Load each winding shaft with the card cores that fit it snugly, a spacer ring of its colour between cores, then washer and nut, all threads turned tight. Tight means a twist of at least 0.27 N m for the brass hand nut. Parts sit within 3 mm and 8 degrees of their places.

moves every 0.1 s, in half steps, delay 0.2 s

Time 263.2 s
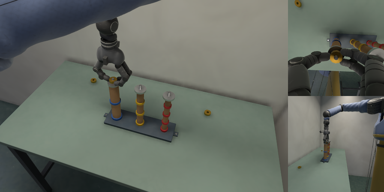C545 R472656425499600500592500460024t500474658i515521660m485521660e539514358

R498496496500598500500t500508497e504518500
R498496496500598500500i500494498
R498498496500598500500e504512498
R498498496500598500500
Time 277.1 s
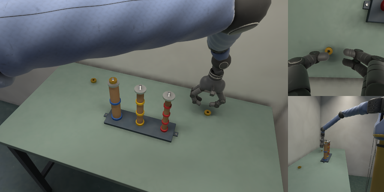C545 R584698433497600500405497531037t500470659i515529660m485529660e544540354

R508526502
hold
hold
hold
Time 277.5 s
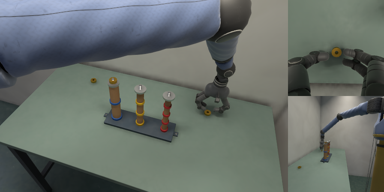C545 R591708434498600500405498531037t500470659i515529660m485529660e541549361

R496508498
R496516502e491542514
R496522504e492560504
R496520502e496572494
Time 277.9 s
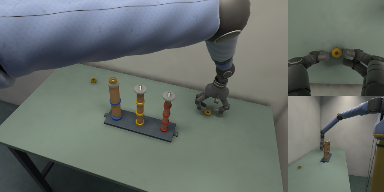C545 R591709434498600500405498531037t500470659i515529660m485529660e541549362

R498518498e495576488
R496518494e494580490
R492520494e488576495
R492524494e484570505
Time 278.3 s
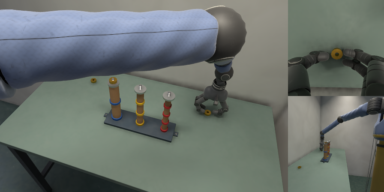C545 R591713435498600500405498531037t500470659i515529660m485529660e542560358

R492518496e484550511
Re489530519
hold
hold
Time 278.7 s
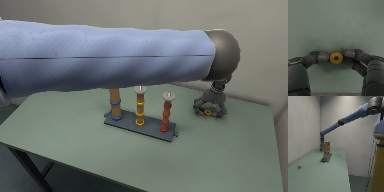C545 R590717435498600500405498531036t500470658i515528660m485529660e541571354

Rt500501500i500498500m500498500
R496502496t500504500i500495500m500495500e491526514
hold
Ri500495501m500495501
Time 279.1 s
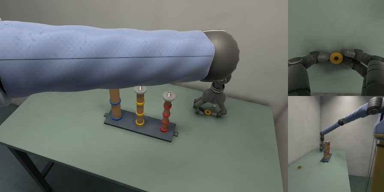C545 R590717435499600500405499530035t500470658i515528660m485528660e541572355

Rt500502501i500496501m500496501
Rt500497501i500496501m500501501
R498502498i500495500
Rt500500501i500499500m500499500
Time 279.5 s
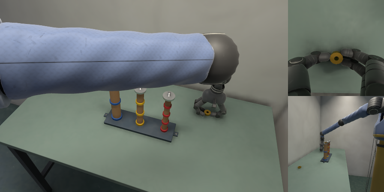C545 R590717435498600500405498530027t500473658i515522660m485523660e541573354

Rt500503499i500499499m500497499
R498498496t500506499i500498499m500495499
R494478496500496500500t500506498i500497498
R490452496500492500500t500506499i500496499m500495499
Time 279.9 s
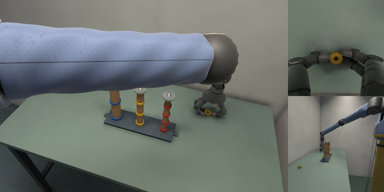C545 R590717435498600500405498531027t500473657i515521660m485523659e541573354

R480432495500484500500i500495498m500494498
R470428491500474500500i500496499
R464430490500468502500i500496499
R462430490500464502500t500506498e509456484
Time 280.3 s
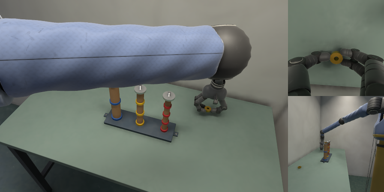C545 R588708435499600500403499522025t500474658i515520660m485522660e544566350

R460432492500462502500
R458434492500460500500
R456436492500460500500
R456436490500460502500
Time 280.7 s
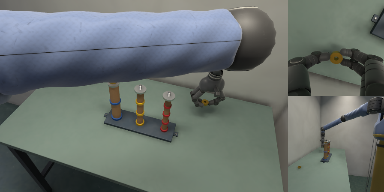C545 R581694433498600500400498496025t500474658i515520660m485522660e547554343

R458438490500460502500
R458438492500460502500e502464492
R458438492500462500500e500466494
R458436492500462500500e498464498
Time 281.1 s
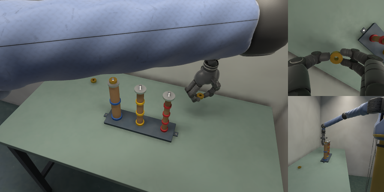C545 R572682431499600500405499467025t500474658i515520660m485522660e549542337

R456436494500460500500e498464498
R458436492498460502500
R458438492498460502500
R456440492500460502500
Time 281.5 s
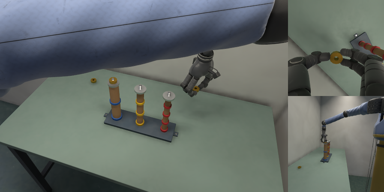C545 R564669429499600500418499442025t500474658i515520660m485522660e550533332

R456442492500460500500
R458446490500460500500e496472498
R458454492500462500500
R458462492500462502500
